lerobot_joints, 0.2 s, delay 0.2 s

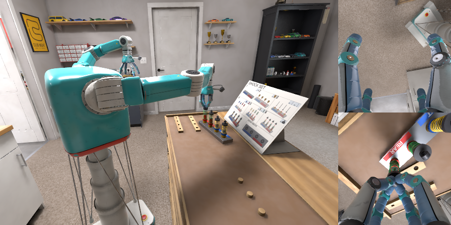R joints 86 28 -63 44 -99 95 52, 614 -183 1005, 0 -1 -100, -94 34 0, 0, tips 0 -6 123, 11 0 123, 0 8 122, -9 0 123. L joints 97 86 -66 114 -63 103 -37, 368 329 1179, -1 0 -100, 0 -100 0, 126, tips 0 73 123, 73 0 123, 0 -73 123, -73 0 123. Torso joints 470. Base. Camera -101 -763 1327, 55 74 -37, 79 -61 -4
{"right_j1.pos": 85.5, "right_j2.pos": 27.7, "right_j3.pos": -63.0, "right_j4.pos": 44.3, "right_j5.pos": -98.5, "right_j6.pos": 95.1, "right_j7.pos": 52.5, "right_grip.pos": 0, "right_thumb_x.pos": 0.0, "right_thumb_y.pos": -6.2, "right_thumb_z.pos": 123.0, "right_index_x.pos": 10.6, "right_index_y.pos": 0.0, "right_index_z.pos": 123.0, "right_middle_x.pos": 0.0, "right_middle_y.pos": 7.6, "right_middle_z.pos": 122.3, "right_ring_x.pos": -9.4, "right_ring_y.pos": 0.0, "right_ring_z.pos": 123.4, "left_j1.pos": 97.3, "left_j2.pos": 85.9, "left_j3.pos": -66.3, "left_j4.pos": 113.6, "left_j5.pos": -62.8, "left_j6.pos": 102.8, "left_j7.pos": -36.9, "left_grip.pos": 100, "left_thumb_x.pos": 0.0, "left_thumb_y.pos": 72.7, "left_thumb_z.pos": 123.1, "left_index_x.pos": 72.8, "left_index_y.pos": 0.0, "left_index_z.pos": 123.1, "left_middle_x.pos": 0.0, "left_middle_y.pos": -72.8, "left_middle_z.pos": 123.1, "left_ring_x.pos": -72.8, "left_ring_y.pos": 0.0, "left_ring_z.pos": 123.1, "t1.pos": 470.2, "forward.pos": 0.0, "left.pos": 0.0, "turn_left.pos": 0.0}

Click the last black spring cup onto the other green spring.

{"right_j1.pos": 85.8, "right_j2.pos": 27.9, "right_j3.pos": -63.0, "right_j4.pos": 44.4, "right_j5.pos": -98.3, "right_j6.pos": 95.6, "right_j7.pos": 52.5, "right_grip.pos": 0, "right_thumb_x.pos": 0.0, "right_thumb_y.pos": 7.6, "right_thumb_z.pos": 114.5, "right_index_x.pos": -8.4, "right_index_y.pos": -1.0, "right_index_z.pos": 111.0, "right_middle_x.pos": 0.0, "right_middle_y.pos": -9.5, "right_middle_z.pos": 111.4, "right_ring_x.pos": 11.5, "right_ring_y.pos": -1.0, "right_ring_z.pos": 110.5, "left_j1.pos": 97.4, "left_j2.pos": 85.9, "left_j3.pos": -66.2, "left_j4.pos": 113.6, "left_j5.pos": -62.8, "left_j6.pos": 102.9, "left_j7.pos": -36.9, "left_grip.pos": 100, "left_thumb_x.pos": 0.0, "left_thumb_y.pos": 72.7, "left_thumb_z.pos": 123.1, "left_index_x.pos": 72.8, "left_index_y.pos": 0.0, "left_index_z.pos": 123.1, "left_middle_x.pos": 0.0, "left_middle_y.pos": -72.8, "left_middle_z.pos": 123.1, "left_ring_x.pos": -72.8, "left_ring_y.pos": 0.0, "left_ring_z.pos": 123.1, "t1.pos": 470.1, "forward.pos": -0.1, "left.pos": -0.1, "turn_left.pos": 0.0}
